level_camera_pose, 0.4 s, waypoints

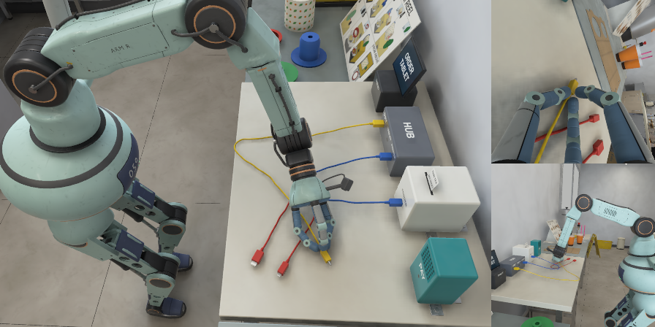R 125 792 407, 20 50 -85, -79 -43 -44, 9, tips 0 -13 147, 11 6 146, -10 6 146. Base. Camera 812, -4 78 63, 100 5 0
R531698352520550415421457456009t500500500i500500500m500500500 B500500500

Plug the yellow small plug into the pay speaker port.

R531699352520550415421457456000t500506498i496498498m505497498
